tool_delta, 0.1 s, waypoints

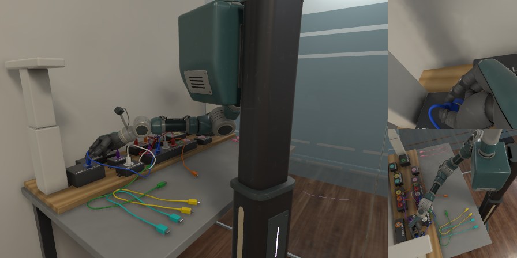R -392 299 828, -56 54 -63, -72 7 69, 3, tips 18 32 124, 17 55 125, 7 44 64, -10 42 56, -21 41 51. Base. Camera 402, 0 23 97, 100 1 0

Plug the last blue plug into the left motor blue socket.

R494505502499498501497t499518494i502485494m500501499r500500500l500500500 B500500500
